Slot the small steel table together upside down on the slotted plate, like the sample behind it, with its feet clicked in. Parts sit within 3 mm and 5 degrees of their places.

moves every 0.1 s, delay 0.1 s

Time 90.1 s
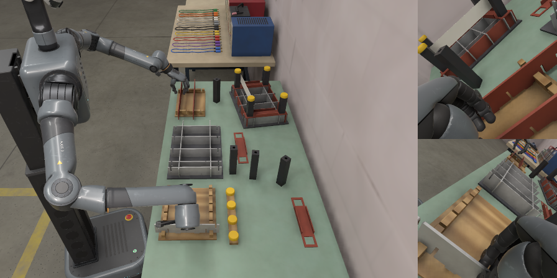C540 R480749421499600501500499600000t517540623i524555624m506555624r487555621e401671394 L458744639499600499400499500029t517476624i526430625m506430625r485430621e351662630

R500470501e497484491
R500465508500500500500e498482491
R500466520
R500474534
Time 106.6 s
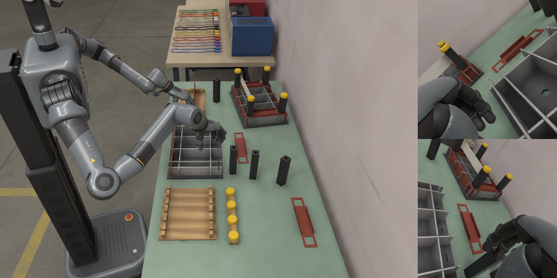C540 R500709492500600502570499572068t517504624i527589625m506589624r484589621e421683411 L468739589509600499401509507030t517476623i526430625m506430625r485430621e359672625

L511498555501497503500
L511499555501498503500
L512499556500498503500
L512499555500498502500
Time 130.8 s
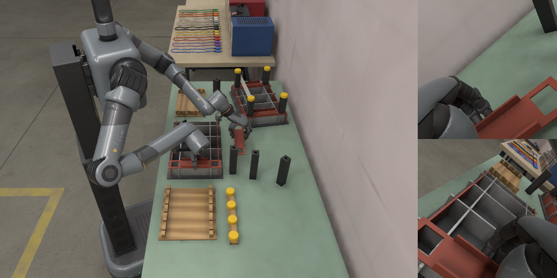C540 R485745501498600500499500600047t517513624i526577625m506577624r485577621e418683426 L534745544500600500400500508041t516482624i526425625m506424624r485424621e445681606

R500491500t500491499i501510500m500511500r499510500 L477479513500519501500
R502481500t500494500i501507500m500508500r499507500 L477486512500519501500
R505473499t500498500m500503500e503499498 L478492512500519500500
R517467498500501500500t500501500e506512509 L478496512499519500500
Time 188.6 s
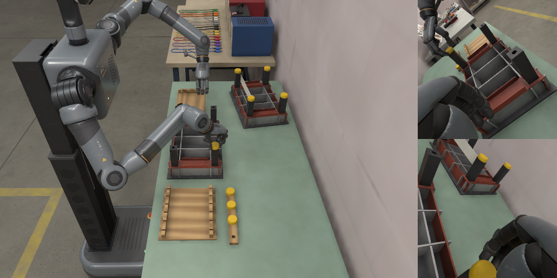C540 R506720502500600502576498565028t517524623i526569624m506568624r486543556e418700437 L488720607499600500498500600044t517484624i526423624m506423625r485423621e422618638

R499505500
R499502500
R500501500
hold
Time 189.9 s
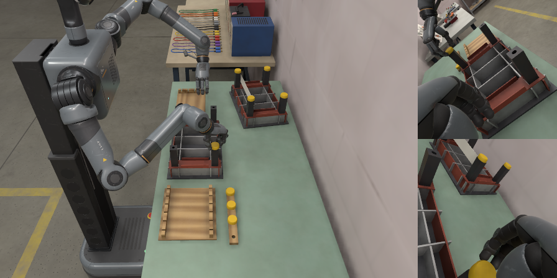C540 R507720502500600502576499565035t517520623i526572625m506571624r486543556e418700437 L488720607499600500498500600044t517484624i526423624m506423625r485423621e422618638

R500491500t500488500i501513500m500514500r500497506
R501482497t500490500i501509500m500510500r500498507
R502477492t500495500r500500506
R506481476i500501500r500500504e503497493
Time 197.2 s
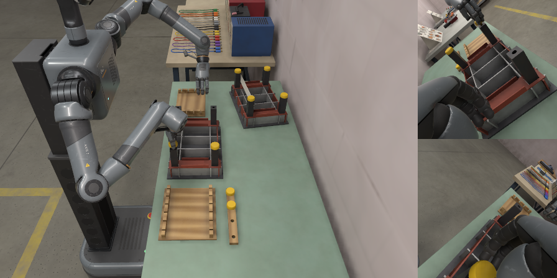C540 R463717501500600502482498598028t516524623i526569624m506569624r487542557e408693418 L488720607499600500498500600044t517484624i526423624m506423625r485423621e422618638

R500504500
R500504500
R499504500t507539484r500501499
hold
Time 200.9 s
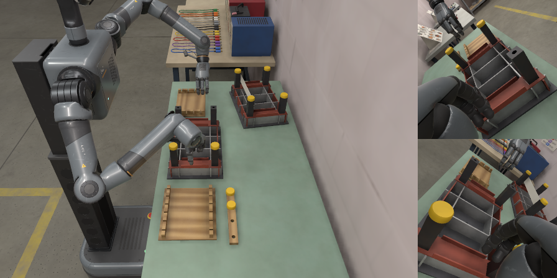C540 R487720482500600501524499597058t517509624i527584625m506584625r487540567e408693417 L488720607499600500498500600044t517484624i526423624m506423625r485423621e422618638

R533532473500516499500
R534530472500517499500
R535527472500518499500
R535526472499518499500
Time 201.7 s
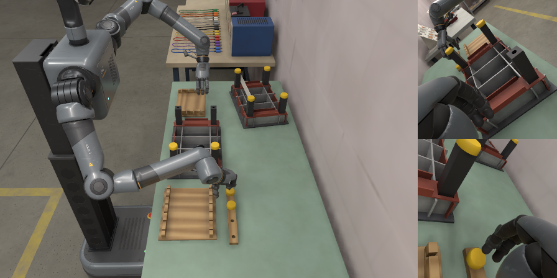C540 R516744459499600502567499574058t517509624i527584625m506584625r487540567e413695423 L488720607499600500498500600044t517484624i526423624m506423625r485423621e422618638

R518513486499509499500
R513509490500506499500
R508505495500504500500
hold
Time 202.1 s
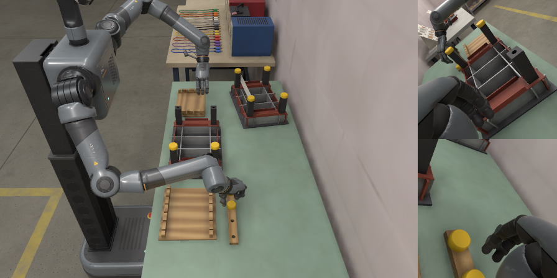C540 R523749453500600502576499565058t517509624i527584625m506584625r487540567e418695425 L488720607499600500498500600044t517484624i526423624m506423625r485423621e422618638

R500500500
hold
R499501500t500503500i500497500m500497500
R499507500t500505500i500495500m500495500
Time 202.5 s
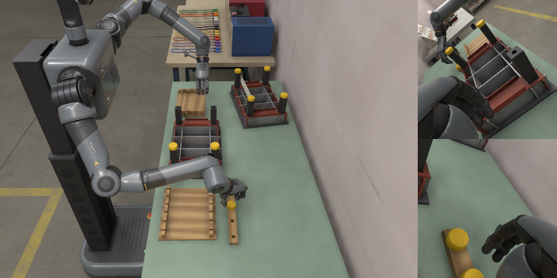C540 R523749453500600501576500565058t517509624i527584625m506584625r487540567e418695426 L488720607499600500498500600044t517484624i526423624m506423625r485423621e422618638

R499514499500499499500t500505500m500495500
R499515499t500505500i500495500m500495500
R499513500t500504500i500495500m500495500
R500509500t500504500i500495500m500495500
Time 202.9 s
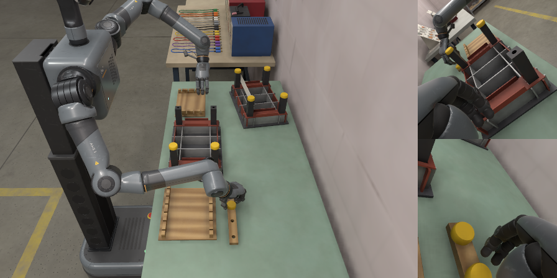C540 R523754453500600501576499565046t517515624i526578625m506577625r487540567e418696426 L488720607499600500498500600044t517484624i526423624m506423625r485423621e422618638

R500506500t500504500i499495500m500495500
Rt500504500i499495500m500495500
Rt500504500i499495500m500495500
R499501500t500504500i499494500m500495500
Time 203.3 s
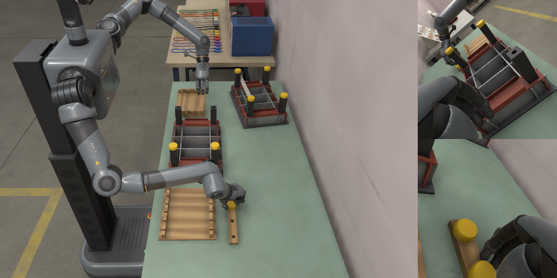C540 R523756453501600501576499565035t517520624i526572625m506571625r487540567e418696427 L488720607499600500498500600044t517484624i526423624m506423625r485423621e422618638

Rt500499500i499494500m500498500
Rt500501500i500498500
Rt501517496i499492497m500493497r500500499
Rt503533490i499486495m500486494r500500497
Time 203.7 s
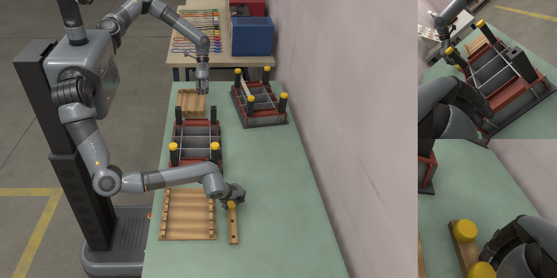C540 R523756453501600501576498565033t517519624i526569625m506569625r487540567e418696427 L488720607499600500498500600044t517484624i526423624m506423625r485423621e422618638

Rt505541484i498480493m500481492
Rr500500497
Ri498479494m500480492r500500497
R500499500i498479493r500500497
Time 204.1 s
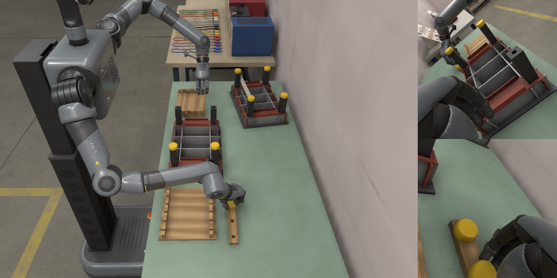C540 R523756453501600501576499565029t516523623i526569624m506568624r487540563e418696427 L488720607499600500498500600044t517484624i526423624m506423625r485423621e422618638

R500493500r500500497
R500484500
R501474503r500501497
R502470510
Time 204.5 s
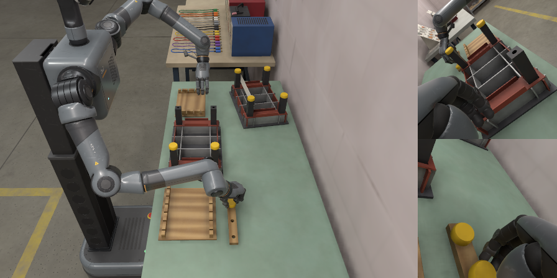C540 R523753453500600501576499565029t516523623i525569625m506568624r487540560e418696426 L488720607499600500498500600044t517484624i526423624m506423625r485423621e422618638

R505471525e507501507
R508476540r500501499e512504515
R508480550
R507483554
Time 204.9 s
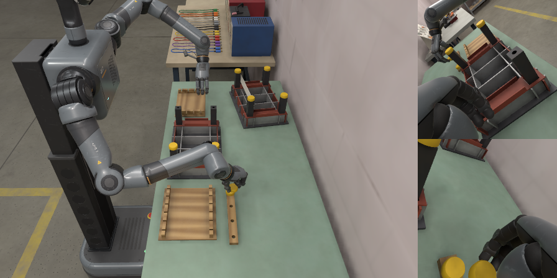C540 R525740465501600501576499565029t516523623i525569625m506568624r487542557e420696429 L488720607499600500498500600044t517484624i526423624m506423625r485423621e422618637

R505484554
R504484554
R502483554
R500484554
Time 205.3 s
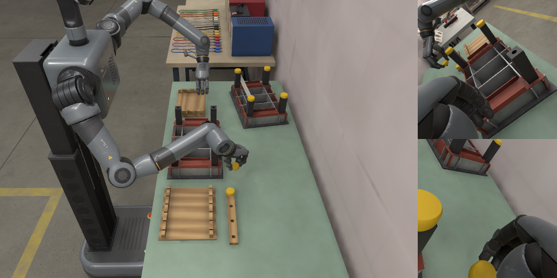C540 R527733489501600501576499565029t516523623i525569625m506568624r487542557e427697438 L488720607499600500498500600044t517484624i526423624m506423625r485423621e422618638

R498484554
R496484553
R494483553
R492483553e515493520
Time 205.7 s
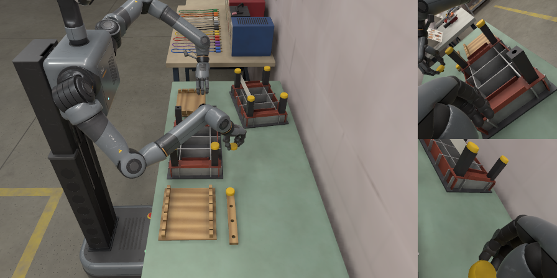C540 R526726512501600501576499566029t516523623i525569625m506568624r487542557e432697448 L488720607499600500498500600044t517484624i526423624m506423625r485423621e422618638

R491483553e520488512
R489483553e525484507
R487483553e524483510
R486483552e524481513
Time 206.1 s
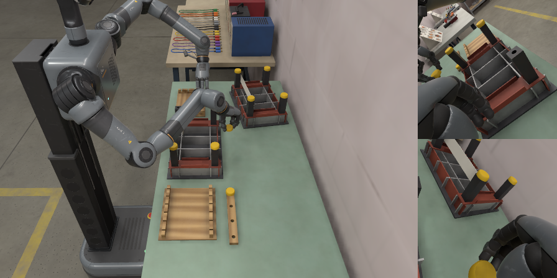C540 R522719532501600500575499566029t516523623i525569625m506568624r487542557e441692455 L488720607499600500498500600044t517484624i526423624m506423625r485423621e422618638

R483482552e526477513
R481483551e527473514
R480486550e526471517
R479489549e522472521
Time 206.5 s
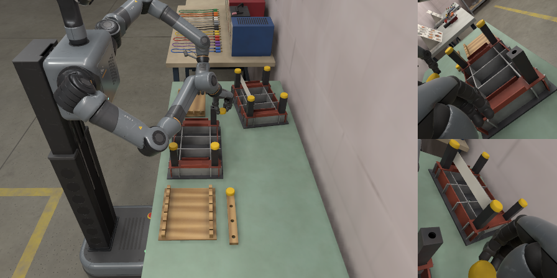C540 R515712554501600500575499566029t516523623i525569625m506568624r487542557e452683460 L488720607499600500498500600044t517484624i526423624m506423625r485423621e422618638

R480495544e512481525
R482500536e502493525
R488508523e497501518
R494512511e496503509
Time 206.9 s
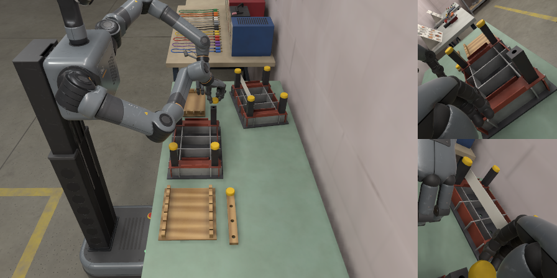C540 R505711574501600500575499566029t516523623i525569625m506568624r487542557e457674471 L488720607499600499498500600044t517484624i526423624m506423625r485423621e422618638

R498509503
hold
hold
hold
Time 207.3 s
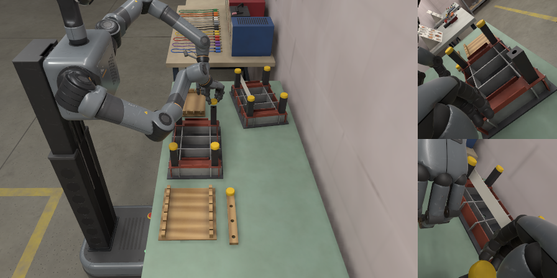C540 R505714576501600500575499566029t516523623i525569625m506568624r487542557e456675473 L488720607499600500498500600044t517484624i526423624m506423625r485423621e422618637

R500506499500501500500
R500511498
R500510498
R500505499t507539484r500501499
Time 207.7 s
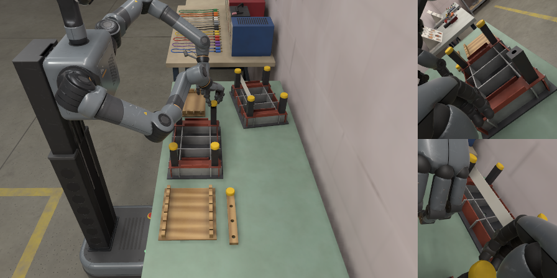C540 R505716575501600501576499565029t516523623i525569625m506568624r487542557e455676473 L488720607499600499498500600044t517484624i526423624m506423625r485423621e422618637

R499504500
R499504500
R500504500
R500504500
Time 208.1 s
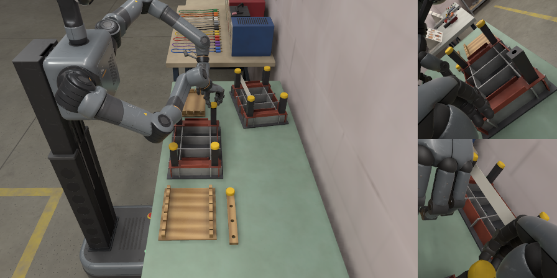C540 R505718575501600500576499565028t518523623i525569625m506567624r486543556e455677473 L488720607499600500498500600044t517484624i526423624m506423625r485423621e422618637

hold
hold
hold
R500502500
R500504500
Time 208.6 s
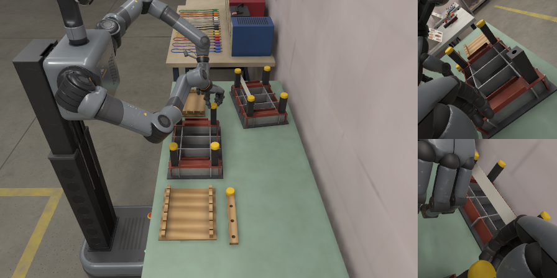C540 R505719575501600501576499565028t518523623i525569625m506567624r486543556e455677473 L488720607499600500498500600044t517484624i526423624m506423625r485423621e422618637

R500505500
R500507500t504539484
R500508499
R499509499
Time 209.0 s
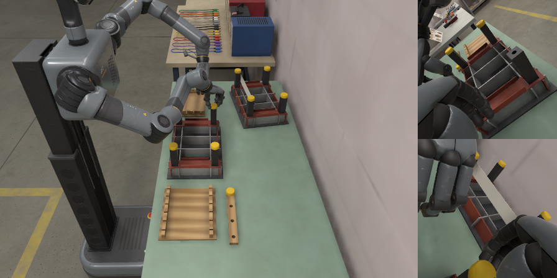C540 R505720576501600501576498565028t518523623i525569625m506567624r486543556e454678473 L488720607499600500498500600044t517484624i526423624m506423625r485423621e422618637

R500506500
R500503500
R500503500
hold
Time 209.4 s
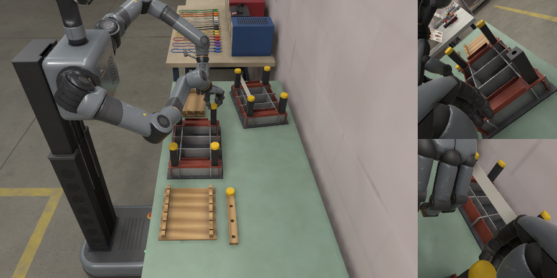C540 R505720575501600501576498565028t517523623i525569624m506567624r486543556e454678473 L488720607499600500498500600044t517484624i526423624m506423625r485423621e422618637

hold
R500502500t503530490i499484495m500485494
R500501500t501511498i500494499m500495498
Rt500499500i500501500m500501500
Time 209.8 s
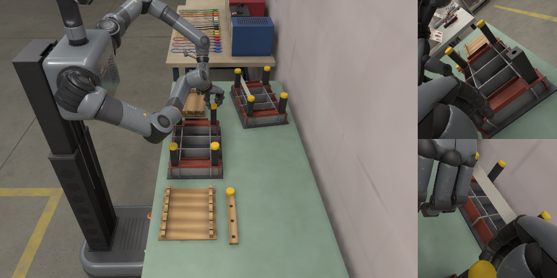C540 R505720575501600501576498565029t517523623i525569624m506567624r486543556e454678473 L488720607499600500498500600044t517484624i526423624m506423625r485423621e422618637

R500501500t500499500m500501500
Rt500499500i500502500m500502500
R499500500t500499500i500502500m500502500
R499496500t500495500i501506500m500505500r500499502
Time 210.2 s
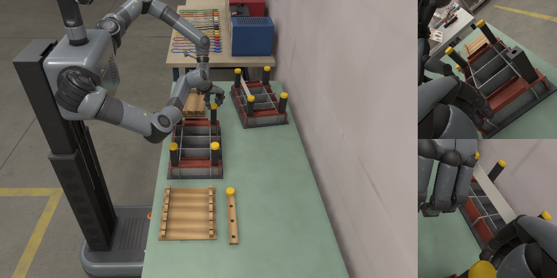C540 R505720575501600501576499565034t517520623i526571625m506570624r486543556e454678473 L488720607499600500498500600044t517484624i526423624m506423625r485423621e422618638

R500491500t500491500i501510500m500512500r500499505
R502482497t500490500i501512500m500513500r500499505
R505477492i501507500m500509500r500499505
R512483478t500497500r500499505
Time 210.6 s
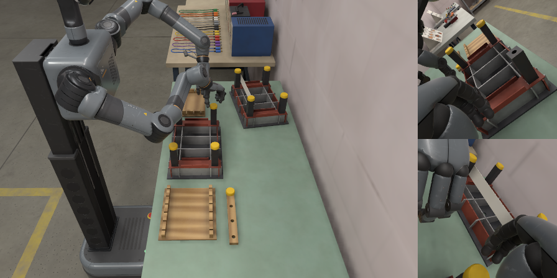C540 R505715575501600501576499565055t517511624i527582625m506583625r487542561e455677473 L488720607499600499498501600044t517484624i526423624m506423625r485423621e422618638

R520494463r500499504
R523506454r500499503e502502464
R523514451e499502463
R521517451e495503464
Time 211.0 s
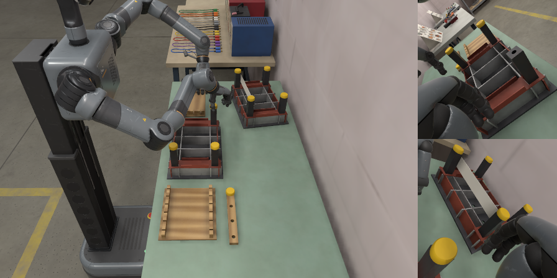C540 R514714559501600501576499565058t517509624i527583625m506584625r487540566e457676462 L488720607499600499498501600044t517484624i526423624m506423625r485423621e422618638

R519517452e493503466
R516517452e492503466
R514518451e490502467
R512522451
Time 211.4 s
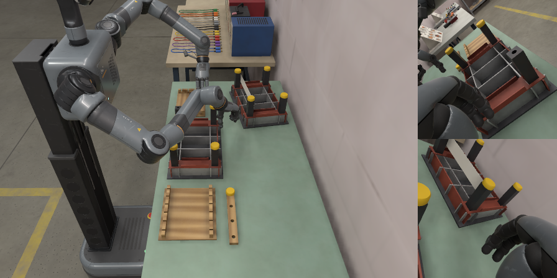C540 R522722538501600501576499565058t517509624i527583625m506584625r487540566e454678447 L488720607499600499498501600044t517484624i526423624m506423625r485423621e422618638

R509525453
R508525452
R506522451
R504519449
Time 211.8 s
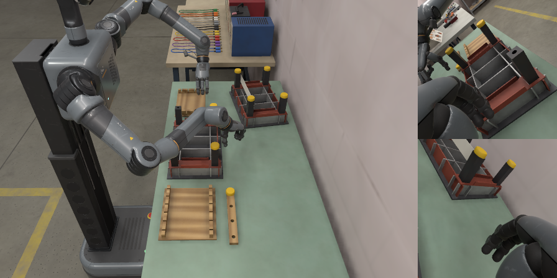C540 R526732518501600501576499565058t517509624i527583625m506584625r487540566e448679434 L488720607499600499498500600044t517484624i526423624m506423625r485423621e422618638

R501518448
R499518448
R497518450e485491473
R495517451
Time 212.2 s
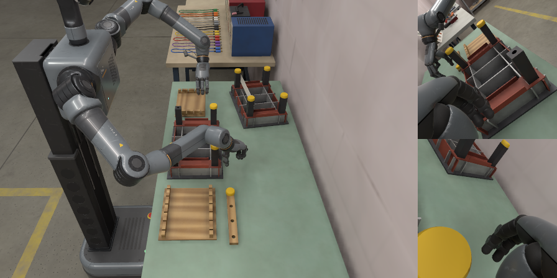C540 R526740496501600501576499565058t517509624i527583625m506584625r487540566e441678422 L488720607499600499498501600044t517484624i526423624m506423625r485423621e422618638

R494516453
R493514461
R494511468
R495509475
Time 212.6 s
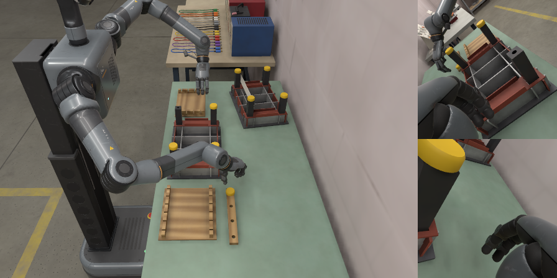C540 R524746477501600501576499565058t517509624i527583625m506584625r487540566e434674412 L488720607499600500498500600044t517484624i526423624m506423625r485423621e422618638

R496506482
R497504490
R499501497
hold
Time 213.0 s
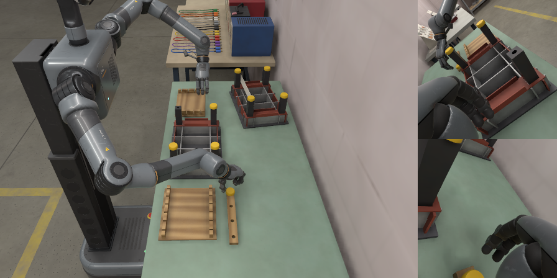C540 R522749471501600501576499565058t517509624i527583625m506584625r487540566e431672409 L488720607499600500498500600044t517484624i526423624m506423625r485423621e422618638

hold
R500508499500500501500t500503500i500497500m500497500
R500516498t500505500i500495500m500495500
R499517499t500505500m500495500
R499514499t500505500i500495500m500495500
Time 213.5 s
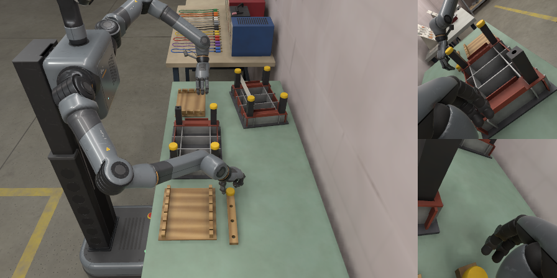C540 R522752470500600501576500565053t517511624i527581625m506582625r487540566e432673410 L488720607499600500498500600044t517484624i526423624m506423625r485423621e422618638

R500509500t500504500i500495500m500495500
R500505501t500504500i500495500m500495500
R500502500t500504500i500495500m500495500
Rt500504500i500495500m500495500
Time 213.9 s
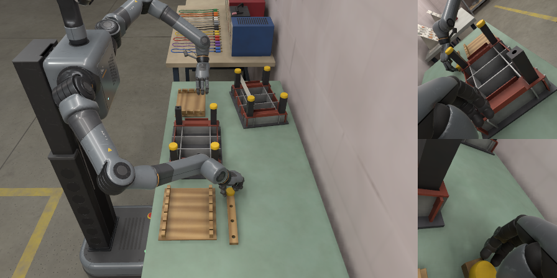C540 R522756470499600501576500565043t517516624i526576625m506576625r487540566e432675412 L488720607499600500498500600044t517484624i526423624m506423625r485423621e422618638

Rt500504500i499495500m500495500
Rt500504500i500499500m500495500
Rt500501500m500495500
Rt501514497i499491498m500494498r500500499
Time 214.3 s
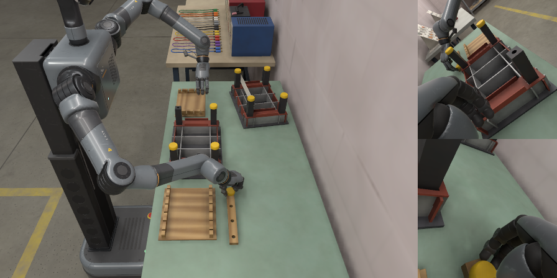C540 R522756470500600501576499565034t517520624i526573625m506570625r487540566e432675412 L488720607499600499498500600044t517484624i526423624m506423625r485423621e422618638

Rt502529491i499482495m500487494r500500497
Rt504540484i498476492m500482491
Rt503537486m500480492r500500497
Rt504537485i498475492m500479491r500500497
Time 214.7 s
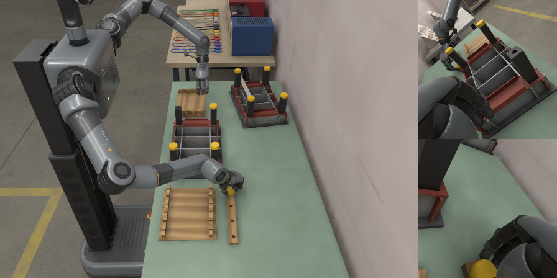C540 R522756470500600501576500565030t517524623i526573625m506570624r487540564e432675412 L488720607499600499498500600044t517484624i526423624m506423625r485423621e422618638

R500499499i498474492r500500497
R500492499r500500497
R499483500
R499472501500499500500i498478493r500501497
